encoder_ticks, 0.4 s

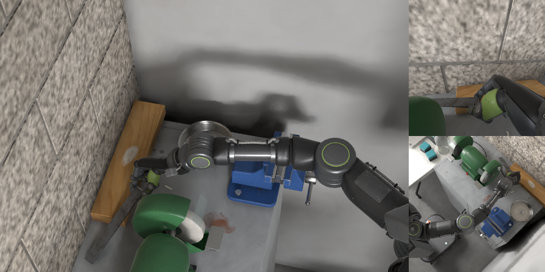R joints 96 43 79 53 -81 -37 52, 727 -227 996, 28 54 -79, 87 -50 -3, 10, tips 17 32 114, 19 67 113, 6 51 61, -12 47 55, -26 45 51. Torso joints 765. Camera 305 592 2421, 17 -57 -80, -97 -24 -3
3138,2536,2943,2651,1121,1626,2644,10,17,32,114,19,67,113,6,51,61,-12,47,55,-26,45,51,765

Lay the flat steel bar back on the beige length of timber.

3124,2549,2947,2660,1131,1648,2641,0,23,64,98,23,39,104,6,51,61,-12,47,55,-26,45,51,765
